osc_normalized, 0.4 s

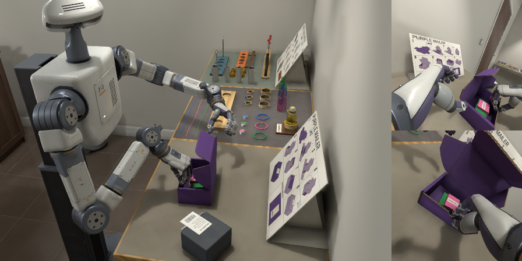R 377 -11 879, 0 0 -100, 99 13 1, 0, tips 16 40 124, 23 52 126, 5 52 124, -13 50 121, -28 50 109. L 489 176 984, -16 -85 -50, -87 36 -33, 66, tips 15 -6 124, 21 -87 125, 4 -87 125, -12 -88 122, -28 -90 109. Base. Camera 674 -1061 1765, -19 83 -53, 98 20 -3

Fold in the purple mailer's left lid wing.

[0.000, 0.000, 0.000, 0.000, 0.000, 0.000, 1.00, 0.000, 0.000, 0.000, 0.003, 0.026, 0.013, -0.004, 0.008, 0.004, 0.000, 0.000, 0.000, 0.000, 0.000, 0.000, 0.280, -0.043, -0.143, -0.027, 0.205, 0.059, -0.37, 0.000, 0.000, 0.000, 0.000, 0.000, 0.000, 0.000, 0.000, 0.000, 0.000, 0.000, 0.000, 0.000, 0.000, 0.000, 0.000, 0.000, 0.000]
